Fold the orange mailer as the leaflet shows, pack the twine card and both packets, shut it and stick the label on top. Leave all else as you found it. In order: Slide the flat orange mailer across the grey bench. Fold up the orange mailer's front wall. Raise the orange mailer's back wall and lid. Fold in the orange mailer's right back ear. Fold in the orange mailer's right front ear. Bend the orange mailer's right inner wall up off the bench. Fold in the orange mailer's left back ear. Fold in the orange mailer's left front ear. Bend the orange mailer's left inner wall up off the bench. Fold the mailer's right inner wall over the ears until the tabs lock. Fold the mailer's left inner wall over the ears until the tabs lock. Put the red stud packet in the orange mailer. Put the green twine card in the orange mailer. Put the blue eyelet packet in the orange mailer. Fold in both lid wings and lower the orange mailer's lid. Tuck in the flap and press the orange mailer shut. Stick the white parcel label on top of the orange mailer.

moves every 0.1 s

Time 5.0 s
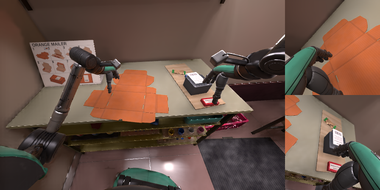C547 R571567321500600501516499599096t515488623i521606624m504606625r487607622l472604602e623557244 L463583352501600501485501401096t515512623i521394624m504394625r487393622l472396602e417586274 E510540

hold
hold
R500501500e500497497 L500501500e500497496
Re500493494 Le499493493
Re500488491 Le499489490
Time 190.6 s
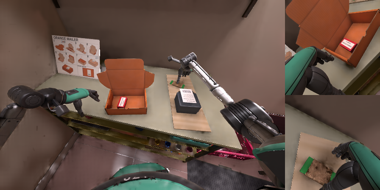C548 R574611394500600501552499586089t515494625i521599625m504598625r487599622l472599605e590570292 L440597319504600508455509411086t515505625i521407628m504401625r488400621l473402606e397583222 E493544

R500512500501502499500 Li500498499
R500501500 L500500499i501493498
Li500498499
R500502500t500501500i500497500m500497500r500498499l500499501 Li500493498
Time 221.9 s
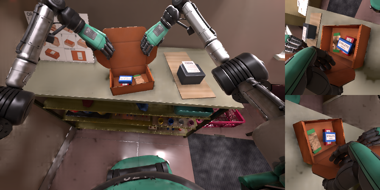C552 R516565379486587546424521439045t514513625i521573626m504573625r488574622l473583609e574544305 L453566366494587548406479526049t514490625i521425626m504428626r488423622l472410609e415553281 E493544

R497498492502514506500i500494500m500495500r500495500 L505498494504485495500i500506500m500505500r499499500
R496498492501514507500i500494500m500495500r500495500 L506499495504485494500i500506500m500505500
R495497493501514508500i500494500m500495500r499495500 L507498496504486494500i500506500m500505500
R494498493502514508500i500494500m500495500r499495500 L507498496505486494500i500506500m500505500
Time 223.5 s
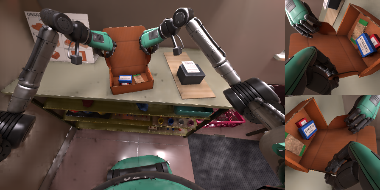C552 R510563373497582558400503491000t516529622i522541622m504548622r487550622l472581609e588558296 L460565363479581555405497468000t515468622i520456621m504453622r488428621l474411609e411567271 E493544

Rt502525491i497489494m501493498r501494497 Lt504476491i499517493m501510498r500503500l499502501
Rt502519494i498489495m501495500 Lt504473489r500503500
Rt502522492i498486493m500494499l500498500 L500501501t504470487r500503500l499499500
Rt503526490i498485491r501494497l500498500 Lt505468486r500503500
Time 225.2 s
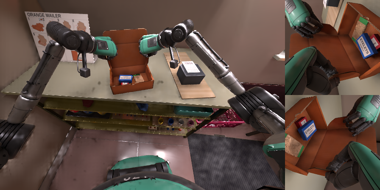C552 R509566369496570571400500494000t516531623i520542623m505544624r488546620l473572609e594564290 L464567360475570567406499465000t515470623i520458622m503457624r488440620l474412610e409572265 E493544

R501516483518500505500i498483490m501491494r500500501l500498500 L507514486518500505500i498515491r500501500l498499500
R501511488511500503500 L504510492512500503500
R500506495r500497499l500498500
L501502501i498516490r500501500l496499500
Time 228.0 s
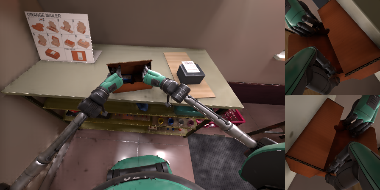C552 R512583357489516598401491490003t514526623i520542622m504546623r487547620l472565609e605584257 L468582348469506595405506469000t515470623i520458623m505457623r488448619l474412609e412593227 E493544

R505498482489500498500t501492500i501523502m500514500r499518501l501510500
R506496473484500497500t500487501i500528502m500525502r499523502l500513500
R510496470481500497500t500485501m500525502r500521501l501514500
R514496473481501497500t500484501i500522501m500524502r500520500l498517499 Ll496501500
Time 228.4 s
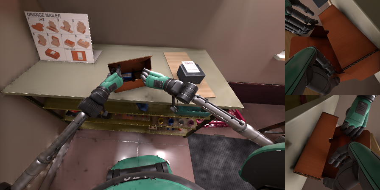C552 R515583347490535593401493492040t515514624i521569625m504569625r486569622l472579610e612576257 L468582348469507595405506468000t516470623i520458623m505457624r488448619l470414610e413593228 E493544

R524493487482505500500t500483501i500520500m500517501r501520499l501515498
R534489500484510503500t500484501i500521500m500519500r501517500l501514496
R541487509485513505500t500483499i500519500m500518500r501517500l501513494
R541487510486514505500t500490498r500512500l500508496 Li498519488l498502500
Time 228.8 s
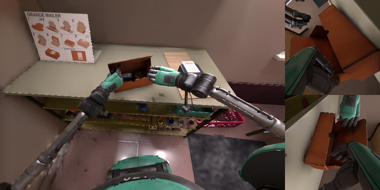C552 R528580344498556583401489505086t515493625i521595626m504593626r487592622l472598606e621565256 L468582348469507595405506468000t516470623i520458623m505457624r488448619l470414610e413593228 E493544

R537486509486514504500t500497499r500509500
R531485508486514504500t500502501
R521484508486513505500t500503501r500502500l500499501
R510484508486513505500t500503501l500498501 Ll498503501
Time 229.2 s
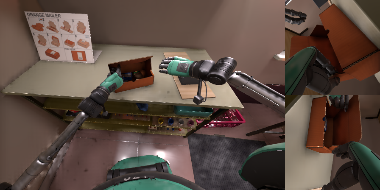C552 R541575347509571569404486526094t515491624i521601626m504600626r487601622l472602603e624557256 L468582348469507595405506468000t516470623i520458622m505457624r488448619l471414609e413593228 E493544

R500484507486514505500
R495483506486514504500
R493483505486513504500 Lm501508494l499502500
R493483505486513505500
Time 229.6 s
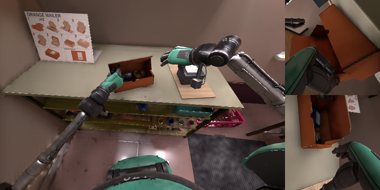C552 R541569349515584551412487546092t515493625i521601626m504600626r487601622l472598606e617562267 L468582348469507595405507468000t515470623i520458622m505457624r488448619l471415610e413593227 E493544

R493484506486513505500
R494484506486514505500
R494483506486514504500
R494483506486513504500 Li497520487m502509494l499502500
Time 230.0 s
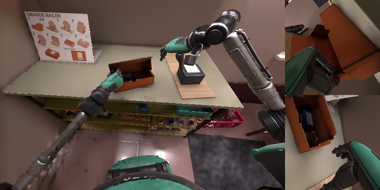C552 R538562350517594530424493564092t515493625i521601626m504600626r487601622l472598606e607563280 L468582348469508595405507468000t515469623i520458622m504456623r488448619l471416610e413593227 E493544

R494484506486513505500
R494484506486513505500
R491485505486513505500l500502499
R485487503487513504500
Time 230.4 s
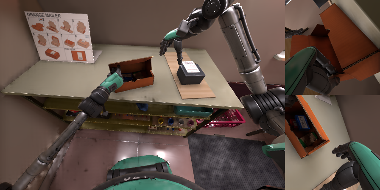C552 R535556351513599507437503578092t515493625i521601626m504600626r487601622l472598605e598559290 L468582348469508595405507468000t515469623i520458622m504456623r488448619l472417609e413593227 E493544

R470493500488512504500
R455499496490510503500e471488521
R446503494492508503500e470489519 Lt505469486l499502500
R445505492494507502500e471488517
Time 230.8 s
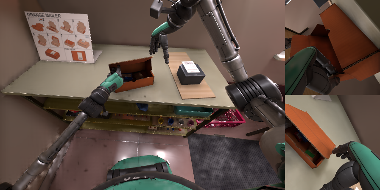C552 R519555350509599491449512585092t515493625i521601626m504600626r487601622l472599605e586555298 L468582348469508595405507468000t515469623i520458622m504456623r488448619l472417609e413593227 E493544

R444507492494506503500e469490515
R445507492494506503500e465492513
R445507492494506503500 Li497521486l500502500
R448507492495505502500
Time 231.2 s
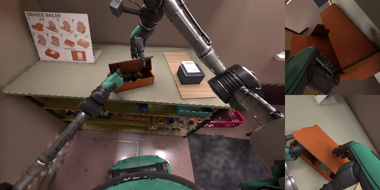C552 R497558346504598481456519588092t515493625i521601626m504600626r487601622l472599605e571552304 L468582348469508595406507468000t515469623i520458622m504456623r488448619l472419609e413593227 E493544

R466504495497503501500
Lt505470487i497520487m501508495l501502500
hold
R502500500
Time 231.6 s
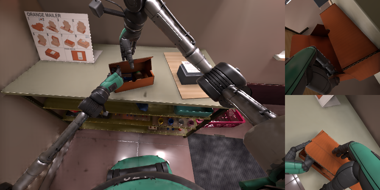C552 R488559344503598478458521588092t515493625i521601626m504600626r487601622l472599605e564551305 L468582348469508595406507468000t515469623i520458622m504456623r488448619l473421609e413594227 E493544

R501502501500499501500 Lt504477492i498515491m501506496l500501500
R504510507500494500500 L497501499t501492498i499505497m500502499l499500500
R507517513500489500500 L496500499t500501500i500499500m500499500r500499500l500499500
R507514511500491500500 L496500499t500501500r500498500l500497500
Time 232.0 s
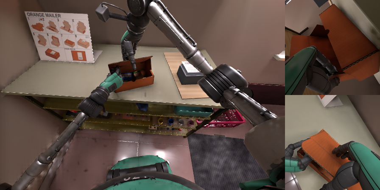C552 R490563347505598479451521585092t515493625i521601626m504600626r487601622l472599605e566553304 L468582348469508595406507468000t515470623i519456623m504455624r488448619l472421609e413593227 E493544

R503506505 L497500499t500502500i500499501m500498500r500498500l500497500
R500500500500499500500 L498500496498500499500t501502500i500499501m500498500r500497500l500496500
L501499491495500499500t501505500i501489502m500492500r500494501l500496500
L505498481490500497500t500509500i501477501m500477502r500487502l500493500
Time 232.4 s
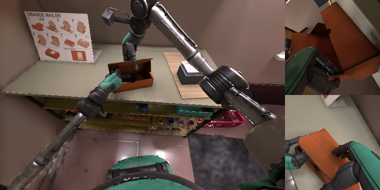C552 R490564348505598478448521583092t515493625i521601626m504600626r487601622l472599605e567553304 L467583346468511594406507468006t515473623i520453624m504451624r488444620l473417609e411592226 E493544

L508496473485500495500t500513501i501474500m501477501r500487501l500490498
L507496468482500494500t500516501i500481500m501479500r500485501l500488496
L501496469481500494500i500485501m500486500r499485500l500489495
L485495476481500494500t500506500i500491501r499489501l500494498
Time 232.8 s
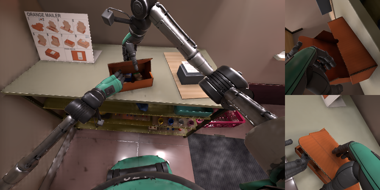C552 R490564348505598479448521583092t515493625i521601626m504600626r487601622l472599605e567553304 L469582335470535589406506466049t515490624i521427625m504425625r488426621l473403606e404588226 E493544

L470493486482500495500t500499500l500499500
L463492496482500495500t500497500l500503502
L465491504482500495500t500496500l500502501
L472489517482500495500t500496500l500502501
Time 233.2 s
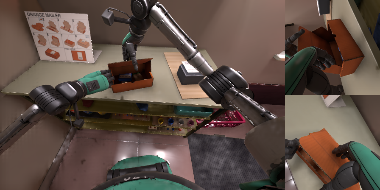C552 R490564348505598479448521583092t515493625i521601626m504600626r487601622l472599605e567553304 L456580331473558577407504464052t515488624i521421626m504421626r487420622l473403606e391574228 E493544

L479488528482500495500l500502501
L484487537482500494500l500503501
L488488541482500494500l500504502
R501503498 L491488544482500494500l500504502
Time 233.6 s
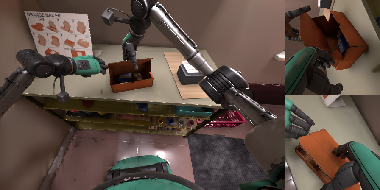C552 R490564348505598479448521583092t515493625i521601626m504600626r487601622l472599605e567553304 L448576344478577559407502463050t515486624i521421626m504421626r487420622l473407608e392569245 E493544

R502507494 L496490545482500495500l500504501
R504515490 L507494545484500495500l500504501
R505522486i500499500 L520500545486500496500l499501500
R505527485 L530505542488500497500l500503500
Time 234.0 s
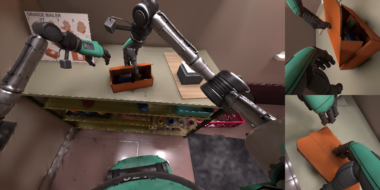C552 R492569345505598479448520583093t515493625i521601626m504601625r487601622l472599605e570557302 L450575362484590539407499463050t515486624i521421626m504421626r487420622l473414610e405564267 E493544

R505529486i500498499 L536508538490500497500l500505500
R504530489m500499500 L538510536491499497500l499502499
R503526492i500500499 L538511536491499497500l499500498
R501511497i500501500 L537513534492499498500l499498498
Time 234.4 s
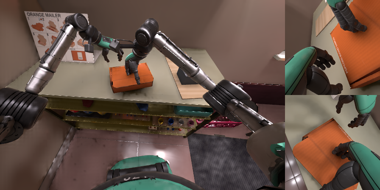C552 R493580341505598479448520583093t515493625i521599625m504603625r487601622l472599605e574563298 L464578377487596525407497463050t515485624i521421626m504421626r487420622l473419610e423556283 E493544

R500493501m500497500 L535517531493500498500
R498478506 L528528520495500498500
R497471509 L519539508497499499500
R497478507 L509534501499499499500
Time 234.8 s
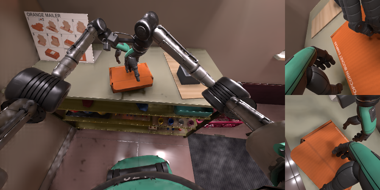C552 R492574343505598479448521583092t515493625i521600625m504600625r487601622l472599605e571560300 L476589385489598517407496463050t515485624i521421626m504421626r487420622l473418610e440549290 E493544

R497490503m500501500 L503517500
R499498500
hold
hold
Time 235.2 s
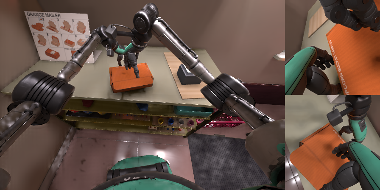C552 R492571343505598478448521583092t515493625i521600625m504601625r487601622l472599605e570559301 L477593385490598517407497463050t515485624i521421626m504421626r487420622l473418610e441551290 E493544

hold
L499500500
hold
L499500500
R500499499
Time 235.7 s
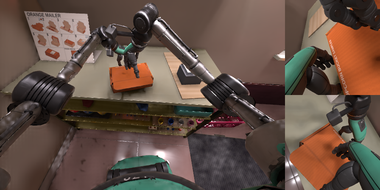C552 R492571343505598479448521583092t515493625i521600625m504601625r487601622l472599605e570559301 L476593385490598517407497462050t515485624i521421626m504421626r487420622l473418610e441551290 E493544

hold
hold
R500505496506501504500 L500499499500501500500
R499510492512502507500e522514488 L499499499500502500500
R500514489515502509500 L499499498500502500500
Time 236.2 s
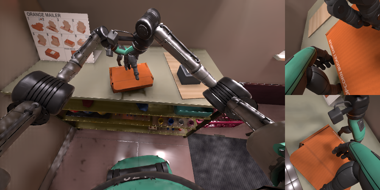C552 R492573342500599486449512585092t515493625i521600625m504601625r487601622l472599605e575562299 L476593385490598517407497464050t515485624i521421626m504421626r487420622l473418610e441551290 E493544

R500513489516502509500 L499499498500502500500
R500514489515502509500 L498500497500502500500
R499514490514502508500 L498500498500502500500
R499520494508502505500 L498500499500502500500
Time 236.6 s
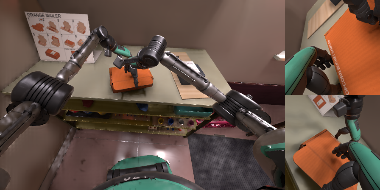C552 R491579339488599508451487586092t515493625i521600625m504601625r487601622l472599605e584569292 L475593385490598517406497466050t515485624i521421626m504421626r487420622l473418610e440551290 E493544

R498524500 L499500499
R496518506500500500500
R494507510502500501500
R496502508506500503500
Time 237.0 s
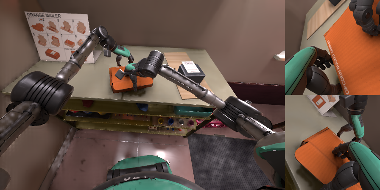C552 R489585341486598511452483586093t515492624i521600625m504601625r487601622l472599605e585572289 L475593384491598517406497467050t515485624i521420626m504421626r487420622l473418610e440551290 E493544

R498503503511500506500
R500503501514500507500t499504500
R500502502514500508500t499506501
R500499503514500507500t498507501 Li501501499
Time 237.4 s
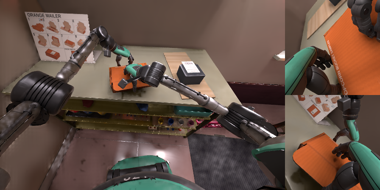C552 R488586342477593527454465582096t516488623i521600625m504601625r487601622l472599605e589576284 L475593385490598517406497467050t515485624i520420626m504421626r487420622l473418610e440551290 E493544

R500496503513500507500t498508502
R500491506510500505500t497510502
R500488510506500503500t497511503 Li502501500
R499484514504500502500t496513503 Lt501501500
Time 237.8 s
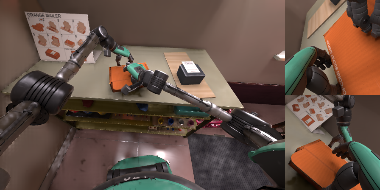C552 R488583343470587538457452577096t518486622i521600625m504601625r487601622l472599605e591578281 L475593385490598517406496466049t514485624i519421625m504421626r487420622l473418610e440550290 E493544

R499484516t495515503e497492511
R499489513t494520505 Li503501501
R501495510t492522505 Lt504502501i505501501
Rt490525505 Lt506502501
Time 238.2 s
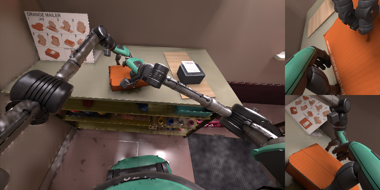C552 R487578346469587539458451576096t520481621i521600625m504601625r487601622l472599605e590575284 L474593385490598517406497465050t511485624i518420625m504421626r487420622l473418610e440550290 E493544

Rt490529506 Li506502501
R501501506t489531506 Lt507501500i507502500
R500502501501501499500t489533506
R499502495500501499500t489535505 Lt508501500i506503500
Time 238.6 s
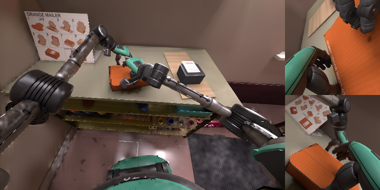C552 R487578345470587538458452577096t517485622i521600625m504601625r487601622l472599605e590576283 L474593386490598517406497465050t513485624i519420625m504421626r487420622l473418610e440550290 E493544

R500502490498501498500t490535504 Li506503500
R502501488496500497500t493531503 Lt507501500i506502500
R502497490494500496500t496525502
R502493495493500495500t498517501
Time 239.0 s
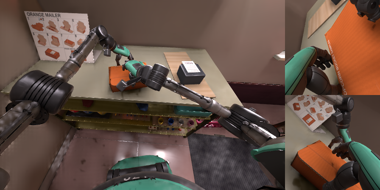C552 R488578339474591533458458580078t510507626i521600625m504601625r487601622l472599605e589576284 L475593385490598517406497466051t517487624i523422625m504421626r487420622l473418610e440550290 E493544

R500488502491500494500t500510500
R498487508488499494500t501503500
R496489513486499493500t501499500 Lt502499500
R495494517485500492500t502496500 Lt501499500i502500500
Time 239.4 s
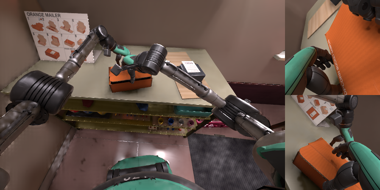C552 R487574340482597518454475585078t511507626i521600625m504601625r487601622l472599605e583571291 L475593385490598517406497466051t518487624i524422625m504421626r487420622l473418610e440550290 E493544

R495500520486500492500t501496500
R495505520487500493500t501500500 Lt500499500i501500500
R497506515492500496500t500506501 Lt500499500i501500500
R499504509t498512503 Li501500500
